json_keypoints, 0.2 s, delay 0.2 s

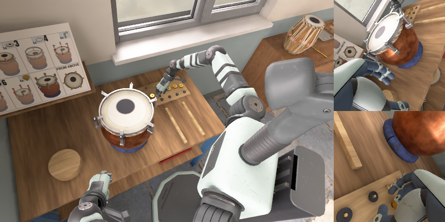R 477 -397 44, 0 0 -100, 30 95 0, 13, tips 14 21 90, 14 58 92, 5 36 62, -8 34 55. L 397 241 322, -3 -1 -100, -51 86 0, 43, tips 13 -12 105, 20 -67 105, 5 -67 105, -8 -34 55. Base. Camera 246 316 1012, 13 -54 -83, -90 -42 13
{"right": {"points": [476.9, -398.0, 164.2, 471.8, -413.3, 44.2, 481.8, -381.6, 44.3], "thumb": [14.3, 21.2, 90.3], "index": [14.3, 57.9, 91.8], "middle": [5.2, 36.3, 61.9], "ring": [-8.0, 33.6, 55.2]}, "left": {"points": [400.3, 242.3, 442.4, 381.1, 268.0, 322.6, 413.1, 213.5, 322.4], "thumb": [12.9, -11.6, 104.7], "index": [19.8, -67.4, 105.1], "middle": [5.0, -67.4, 105.1], "ring": [-8.3, -33.5, 55.1]}, "base": [0.0, 0.0, 0.000]}

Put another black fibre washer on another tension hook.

{"right": {"points": [476.5, -397.3, 162.2, 471.7, -412.7, 42.1, 481.7, -381.0, 42.3], "thumb": [14.4, 21.0, 90.3], "middle": [5.2, 36.3, 62.0], "ring": [-8.0, 33.8, 54.8]}, "left": {"points": [400.4, 242.6, 442.4, 381.1, 268.1, 322.5, 413.0, 213.7, 322.4], "thumb": [12.8, -11.8, 104.6], "index": [19.8, -67.6, 105.1], "middle": [4.9, -68.0, 105.2], "ring": [-8.3, -33.5, 55.2]}}
